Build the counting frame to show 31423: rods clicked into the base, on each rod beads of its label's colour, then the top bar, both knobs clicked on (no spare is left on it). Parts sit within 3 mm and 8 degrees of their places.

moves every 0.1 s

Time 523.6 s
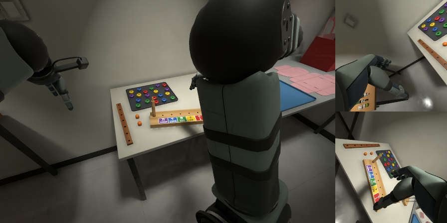C542 R530571351501600500438500578081t513490603i518589604m503590605r489590602e516509283 L421561328500600500563500422081t513510603i518411604m503411605r489410602e447517237 E462542

R500499498 L500499498
R500497498 L500498498
R500492499e500494501 L500493498e500495502
R500486499e499487502 L500486498e499487502
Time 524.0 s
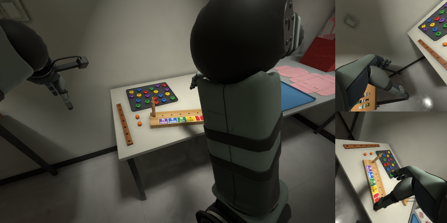C542 R530571351501600500438500578081t513490603i518589604m503590605r489590602e516510282 L421560328500600500563500422081t513510603i518411604m503411605r489410602e447518237 E462542

R500480498e499481502 L500480499e499481502
R500476498e500478500 L499476498e500480502
R499473498e501478499 L499473498e502480502
R499475499e501479500 L500475498e501480502
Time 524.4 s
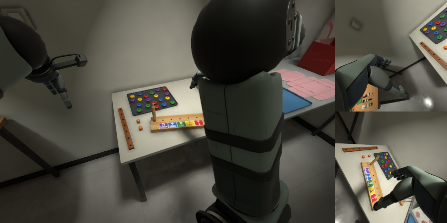C542 R530569351501600500437500578081t513490603i518589604m503590605r489590602e517510282 L421559328500600500563500422081t513510603i518411604m503411605r489410602e447518237 E462542

R500478499e500479501 L501478499e500480502
R500477499e500479501 L500478499e500480502
R500477498e500479501 L499477498e500480501
R500477498e500480501 L500478498e500480501
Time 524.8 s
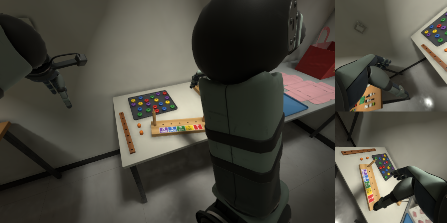C542 R530569351501600500438500578081t513490603i518589604m503590605r489590602e517510282 L421559328500600500563500422081t513510603i518411604m503411605r489410602e447518237 E462542

R500478498e500480501 L500479498e500481502
R500479498e500480501 L500479498e500481502
R500481499e499480502 L500480498e499481502
R500480499e499480502 L500481498e499480501
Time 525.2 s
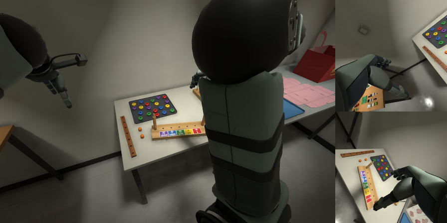C542 R530569351501600500438500578081t513490603i518589604m503590605r489590602e517510282 L421559328500600500563500422081t513510603i518411604m503411605r489410602e447518237 E462542

R500478498e499479501 L500479498e500480501
R500478498e499480501 L500478498e500480502
R500481498e499480502 L500481498e499481502
R500488498e498484504 L500488498e497483502
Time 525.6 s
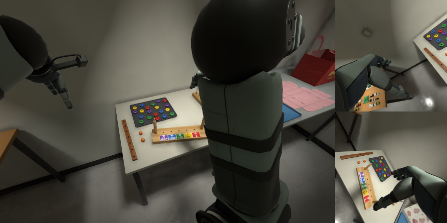C542 R530570351501600500438500578081t513490603i518589604m503590605r489590602e517510282 L421560328500600500563500422081t513510603i518411604m503411605r489410602e447518237 E462542

R499494499 L499494499e498491501
L499499499e499499502
hold
hold
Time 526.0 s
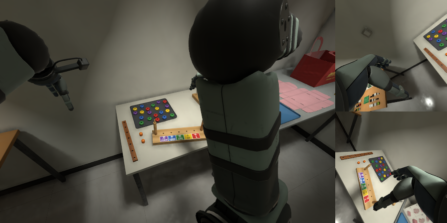C542 R530571351501600500438500578081t513490603i518589604m503590605r489590602e516509283 L421561328500600500563500422081t513510603i518411604m503411605r489410602e447517237 E462542

hold
L500498497
B500496500
R500499498 B501490500
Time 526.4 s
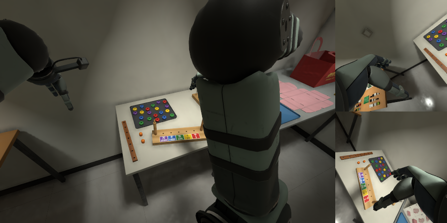C542 R531571352501600500438500578081t513490603i518589604m503590605r489590602e517509283 L421561328501600501563500422081t513510603i518411604m503411605r489410602e447517237 E462542

B502481500
B502473499
B503465499
B503459499
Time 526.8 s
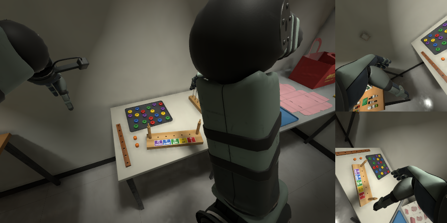C542 R531571351501600500438500578081t513490603i518589604m503590605r489590602e515509282 L421561328501600500563500422081t513510603i518411604m503411605r489410602e445517236 E462542

B504453499
B504449499
B504445499
B504442499
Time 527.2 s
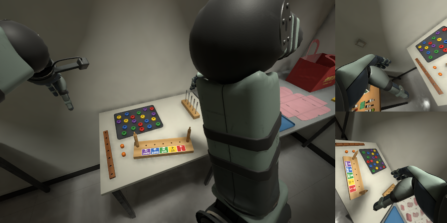C542 R531571351501600500438500578081t513490603i518589604m503590605r489590602e514509281 L421561328501600500563500422081t513510603i518411604m503411605r489410602e445517235 E462542

B505440499
B505440499
B505440499
B505441499
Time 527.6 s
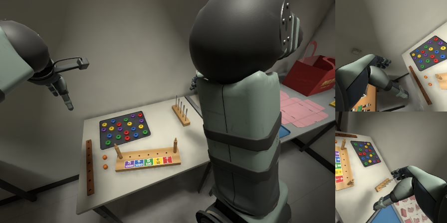C542 R530571351501600500438500578081t513490603i518589604m503590605r489590602e514509280 L421561328500600500563500422081t513510603i518411604m503411605r489410602e444517235 E462542

B504444499
B504448499
B504453499
B503459499
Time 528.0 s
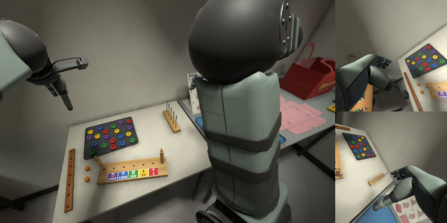C542 R530571351501600500438500578081t513490603i518589604m503590605r489590602e514509280 L421561327500600500563500422081t513510603i518411604m503411605r489410602e444517235 E462542

B503465499
B502473500
B502480500
B501488500
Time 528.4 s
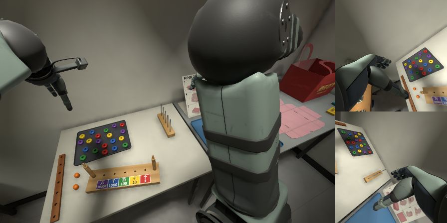C542 R530571351501600500437500578081t513490603i518589604m503590605r489590602e515509281 L421561327500600500563500422081t513510603i518411604m503411605r489410602e445517235 E462542

hold
hold
hold
Rm500498500
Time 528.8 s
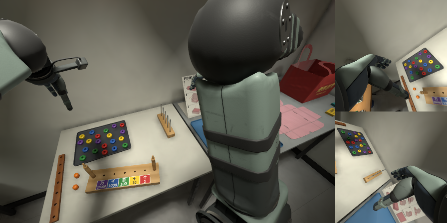C542 R530571351501600500437500578081t513490603i518589604m503590605r489590602e516509283 L421561328501600501563500422081t513510603i518411604m503411605r489410602e447517237 E462542

Ri498500500m500483498r500489501
Ri496500500m500460486r500467495
Ri496500500m501453466r501449473
Ri497500500m502468462r502458459
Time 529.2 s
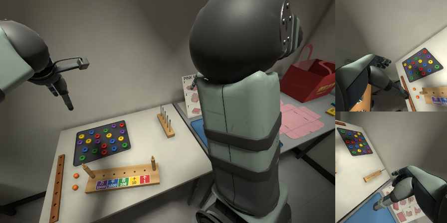C542 R530571351501600500438500578064t513490603i514589604m504542581r490544586e516509283 L421561328500600500563500422081t513510603i518411604m503411605r489410602e446517237 E462542

Rm501488473r502480461
hold
hold
hold
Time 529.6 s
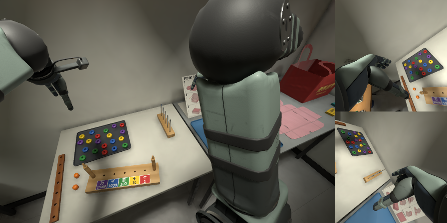C542 R530571351501600500438500578061t513490603i513589604m505537563r492534556e516509283 L421561328500600500563500422081t513510603i518411604m503411605r489410602e447517237 E462542

R500500500
R499504502
R498510507501502500500e503501506
R498518514501503500500e507501508
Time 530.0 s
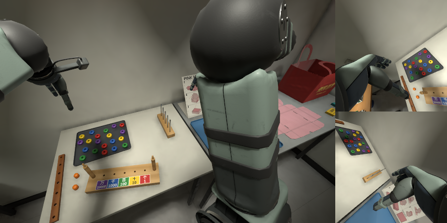C542 R530574354501600501439500579061t513490603i513589604m505537563r492534556e517509284 L421561328500600500563500422081t513510603i518411604m503411605r489410602e447517237 E462542

R498525519501503500500e509502512
R497531522502504500500e510503515
R494536523503504499500e511504515
R492540522503504497500e512505516
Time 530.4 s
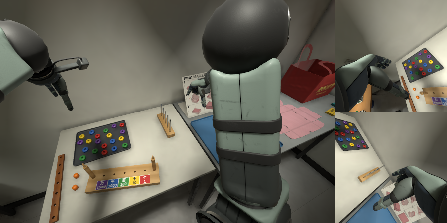C542 R528589364501600503443498582061t513489603i513589604m505537563r492534556e521510289 L421561328500600500563500422081t513510603i518411604m503411605r489410602e446517237 E462542

R490542519504503496500e513506517
R487543517505502494500e514506518
R485540514506501493500e514507518
R483536510507500492500e515508518
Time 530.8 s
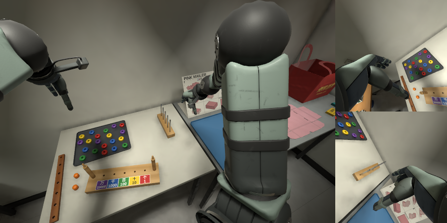C542 R523607372510599510445497583061t513489603i513589604m505537563r492534556e528513297 L421561328500600500563500422081t513510603i518411604m503411605r489410602e447517237 E462542

R482531507507500492500e515509517
R481523504508499491500e514509516
R481516502509497491500e513509514
R482509501509496492500e512509513
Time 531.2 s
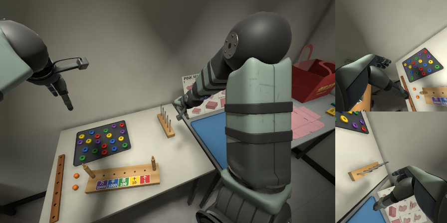C542 R515617375521595521442495581061t513489603i513589604m505537563r492534556e534516303 L421561328500600500563500422081t513510603i518411604m503411605r489410602e447517237 E462542

R485503500508497493500e511508511
R487499500508497493500e510507509
R489497499507497494500e508506508
R491496499506498496500e505505506
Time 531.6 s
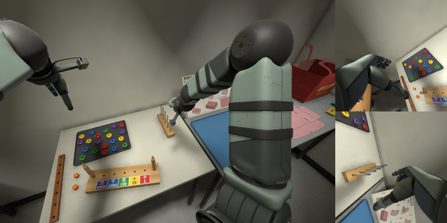C542 R510617376529590533438492578061t513489603i513589604m505537563r492534556e539519306 L421561328500600500563500422081t513510603i518411604m503411605r489410602e447517237 E462542

R494496499504499498500e503504504
R497497498502499499500e501502503
R499498498e500501502
hold
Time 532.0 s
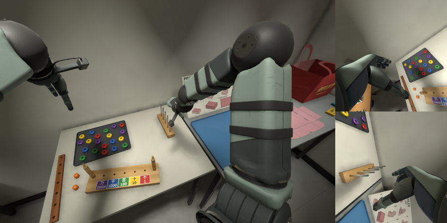C542 R509616376530589535437490577061t513489603i513589604m505537563r492534556e540520307 L421561328500600500563500422081t513510603i518411604m503411605r489410602e447517237 E462542

hold
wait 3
R500498498
hold
R501498498
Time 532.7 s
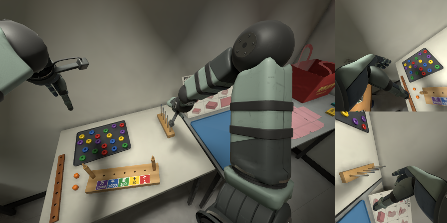C542 R509616376530589535437490577061t513489603i513589604m505537563r492534556e540519307 L421561328500600500563500422081t513510603i518411604m503411605r489410602e447517237 E462542

hold
hold
R496504505500496500500t500501500i500499500 L490500488
R492510511500492500500t500504501i500496501 L478502477
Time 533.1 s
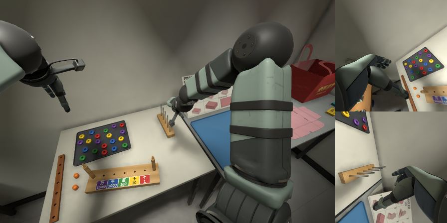C542 R508617378528589536434490574060t513490603i513588604m505537563r492534556e540520308 L418561325500600500563500422081t513510603i518411604m503411605r489410602e445516235 E462542

R490516512500487500500t500507501i500493501 L468509469500499500500
R491521511501484500500t500509497i500491496 L464516464500498500500
R493525510501483500500t500511492i500490492 L463520462500497500500
R495526510500483500500t500511488i500491488 L463522462500497500500
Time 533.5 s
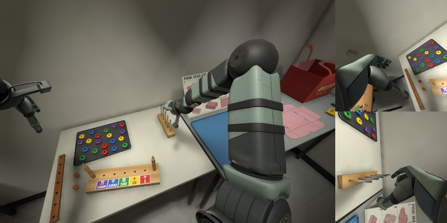C542 R504627383519589542418491557040t513503599i513575599m505537563r492534556e544529316 L403569310500600500565500424081t513510603i518411604m503411605r489410602e434512223 E462542

R496526508500486500500t500510489i500491490 L463523463500497500500
R497524506500491501500t500510493i500491494 L463524463500496500500
R497514502500496501500t501510497i501490498 L463525463500496500500
R499504499t501510499i501490500 L464525464500497500500
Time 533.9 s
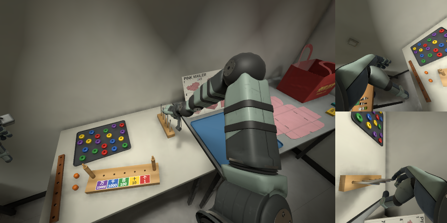C542 R503635386514589544412491547022t514516591i514562591m505537563r492534556e545537322 L388580295500600500569500428081t513510603i518411604m503411605r489410602e423512211 E462542

Rt501510500 L464526463500497500500
Rt500504499i501496498m501500498r500500499 L465527464500497501500
Rt499494500i500499500m500500499 L466528465
Rt499495500i500497501 L468529468499498500500e475515482
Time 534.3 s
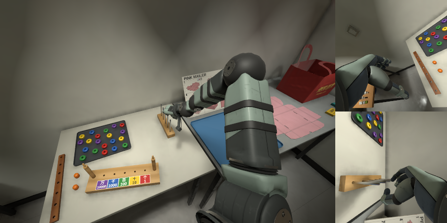C542 R503635386514589544413490547017t514518590i514557591m505537562r492534555e546537322 L373592280500600500571500430081t513510603i518411604m503411605r489410602e413515202 E462542

Rt500501500 L473527473
Rm500500501 L481523480
Rt501504500 L490513489
Rt501503499i501496498
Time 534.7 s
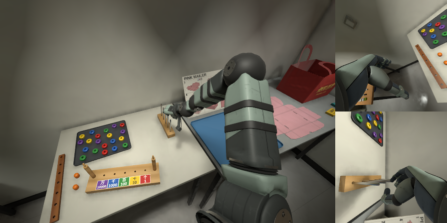C542 R503635386514589544413490548012t514521590i514555592m505537562r492534555e546537322 L366600274500600500572500431081t513510603i518411604m503411605r489410602e407520197 E462542

Rt501511496i502488494m500500498r500501498
Rt500501500i500501500m501500500r500500501
R500499499t500499501i499504502m500500501
Rm500500501
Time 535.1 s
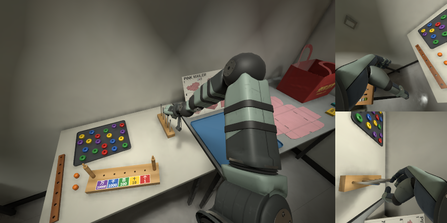C542 R503635386514589544413490548008t514525590i515554591m505537562r492534556e546537322 L366600274500600500572500431081t513510603i518411604m503411605r489410602e406520197 E462542

Rt500499501
Ri500501500 L501499498
hold
hold
hold
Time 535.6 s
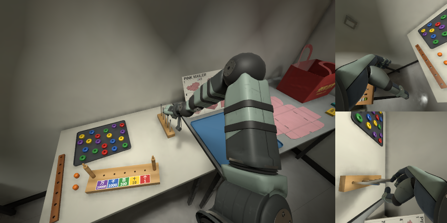C542 R503635386514589544413490548009t514524590i515555592m505537562r492534556e546537322 L366600274500600500572500431081t513510603i518411604m503411605r489410602e406520197 E462542

R499509500
R499520501
R500524500
R500521500t500502500i500498500
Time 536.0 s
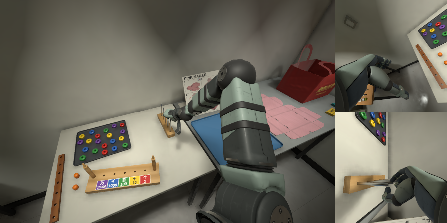C542 R502643386514589543413491548009t514524590i515555592m505537562r492534556e544542325 L366600274500600500572500431081t513510603i518411604m503411605r489410602e407520197 E462542

R500513499t500505500i500495500
R501504499
R501500498i500495500
Ri501495500
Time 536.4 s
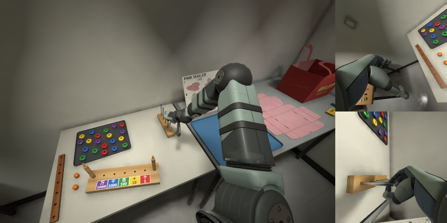C542 R502646386514589544412490547002t514529591i515549592m505537562r492534556e543545327 L366600274500600500572500431081t513510603i518411604m503411605r489410602e406520197 E462542

Rt500501500i501495500
Rt500502500i501495500
Rt500500499i500499499
R500499499t500502498i500497498m500500499r500500498
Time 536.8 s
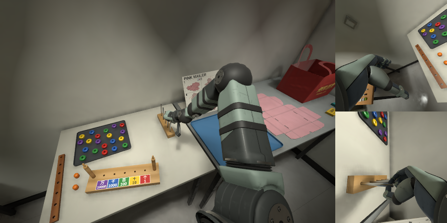C542 R502646386514589544413490547000t514529590i516546592m505537562r492534556e543545327 L366600274500600500572500431081t513510603i518411604m503411605r489410602e407520197 E462542

R500495499t501505497i501495497m500500497
R500486499t501506497i501495497r500500497e504493496
R500481498t501507497i501494497m500500497
R499480497m500500497r500500498
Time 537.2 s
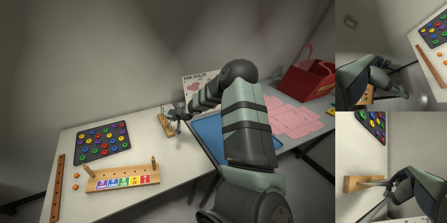C542 R502640386514589544413490547000t515530590i516546592m505537559r492534553e545542325 L366600274500600500572500431081t513510603i518411604m503411605r489410602e407520197 E462542

R494483493500499500500r500500498
R487488488m500500497r500500498
R478491481500497500500t501505499i501496498r500500498
R470492474500493500500t501503499i501497498m500500498r500500498
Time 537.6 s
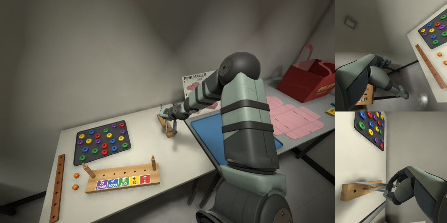C542 R495635380512589544411490544000t515530590i516546592m505537555r492534550e543537322 L366600274500600499572500431081t513510603i518411604m503411605r489410602e406520197 E462542

R465493469500490500500m500501499r499501498
R462493466501488500500
R460494465501486500500e483495497
R461495466500485500500r500501500
